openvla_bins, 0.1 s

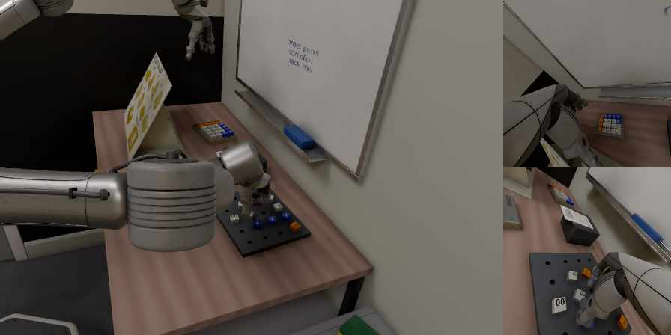R -2 111 938, -4 87 50, 37 -45 81, 12, tips 16 31 122, 18 72 124, 7 47 80, -10 44 71. L -161 -364 1100, -8 85 51, -38 45 -81, 104, tips 9 10 133, 25 -112 135, 6 -113 135, -11 -113 131. Base. Camera 1379, 8 -86 -51

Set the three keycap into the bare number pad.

128 130 130 128 127 128 15 128 129 128 128 127 128 128 128 128 128 128 128 128 128 128 128 128 128 255 128 128 128 128 128 128 128 128 128 128 128 128 128 128 128
